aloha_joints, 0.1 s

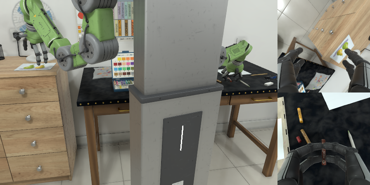R joints 69 -2 50 46 46 -87 69, 353 -675 34, 45 -22 -87, -44 -90 0, 0, tips 18 -8 130, 18 5 131, -18 11 130, -18 -12 131. L joints 30 -2 60 75 58 -135 -129, 542 428 244, 43 11 -90, 79 43 44, 112, tips 18 64 147, 18 -64 147, -18 -64 147, -18 64 147. Torso joints 683. Base. Camera -681 342 506, 86 -33 -39, -36 -93 0
[0.525, -0.034, 1.040, 1.302, 1.008, -2.360, -2.253, 0.89, 0.018, 0.064, 0.147, 0.018, -0.064, 0.147, -0.018, -0.064, 0.147, -0.018, 0.064, 0.147, 1.212, -0.032, 0.873, 0.806, 0.810, -1.511, 1.211, 0.00, 0.018, -0.008, 0.130, 0.018, 0.005, 0.131, -0.018, 0.011, 0.130, -0.018, -0.012, 0.131, 0.683, 0.000, 0.000, 0.000]

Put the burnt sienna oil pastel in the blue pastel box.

[0.525, -0.033, 1.039, 1.301, 1.008, -2.360, -2.253, 0.89, 0.018, 0.064, 0.147, 0.018, -0.064, 0.147, -0.018, -0.064, 0.147, -0.018, 0.064, 0.147, 1.162, -0.146, 1.000, 0.884, 0.824, -1.615, 1.318, 0.00, 0.018, -0.006, 0.130, 0.018, 0.001, 0.129, -0.018, 0.008, 0.129, -0.018, -0.008, 0.129, 0.683, 0.000, 0.000, 0.000]
